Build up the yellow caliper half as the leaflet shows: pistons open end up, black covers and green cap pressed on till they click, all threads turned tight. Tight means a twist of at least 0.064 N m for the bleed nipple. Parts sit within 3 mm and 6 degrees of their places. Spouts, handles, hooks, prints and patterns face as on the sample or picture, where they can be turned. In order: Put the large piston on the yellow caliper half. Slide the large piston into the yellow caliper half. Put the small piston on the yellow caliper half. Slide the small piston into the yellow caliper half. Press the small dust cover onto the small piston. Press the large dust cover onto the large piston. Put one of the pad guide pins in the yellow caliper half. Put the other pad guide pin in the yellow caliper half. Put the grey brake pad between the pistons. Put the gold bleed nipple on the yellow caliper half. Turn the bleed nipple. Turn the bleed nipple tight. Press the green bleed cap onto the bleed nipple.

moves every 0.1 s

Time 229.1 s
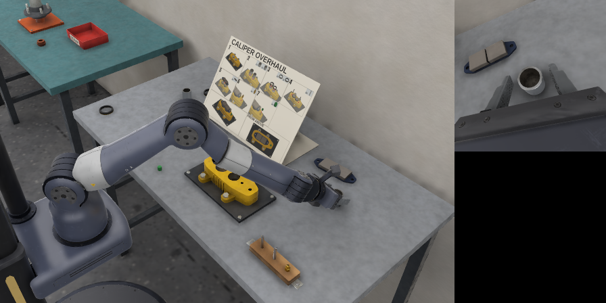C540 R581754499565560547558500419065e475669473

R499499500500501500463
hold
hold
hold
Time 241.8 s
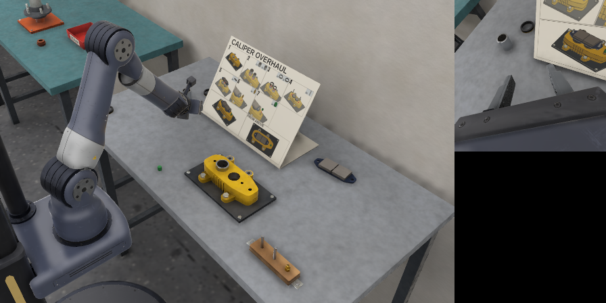C540 R467744598516560578598500480058e427639513

R480503548500492501500
R480503549500492500500
R483503549500492500500
R486503548501493500500
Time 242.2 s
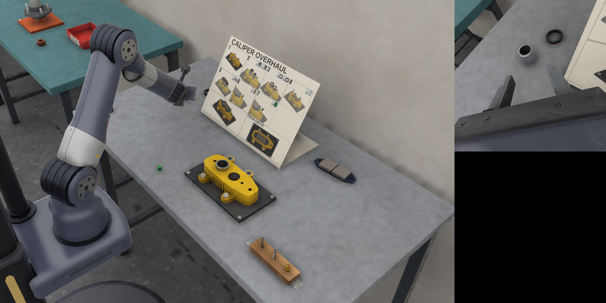C540 R459745620507561579600500492058e427645524

R493502546501494500500
R500502541500495500500
R504501531500496500500
R505500519
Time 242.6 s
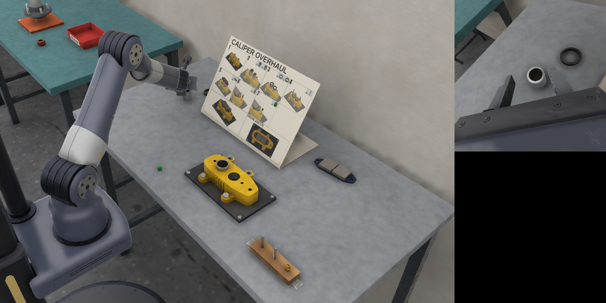C540 R459746637501561579600500499058e428654534

R504499508
R501499502
hold
hold
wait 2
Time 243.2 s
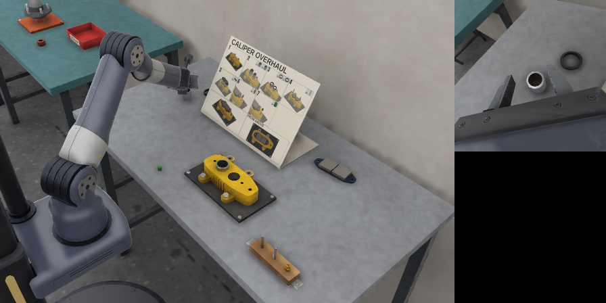C540 R460746638501560580600500499058e429656535

R501498498
hold
hold
hold
R501507501
